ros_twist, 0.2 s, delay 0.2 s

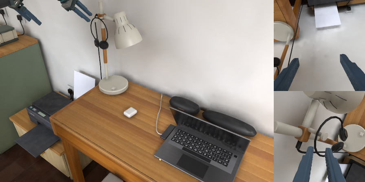R 765 -80 421, 65 -17 -75, -76 -29 -59, 22. L 609 138 403, 57 -3 -82, 5 100 0, 80. Camera 18 -905 773, 65 48 -59, 58 -81 -1

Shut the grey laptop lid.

right_twist: {linear: {x: -0.085, y: -0.160, z: 0.018}, angular: {x: 0.46, y: -0.24, z: -0.53}}
right_gripper: {position: 0.022}
left_twist: {linear: {x: -0.001, y: 0.001, z: 0.001}, angular: {x: 0.00, y: 0.00, z: 0.00}}
left_gripper: {position: 0.080}
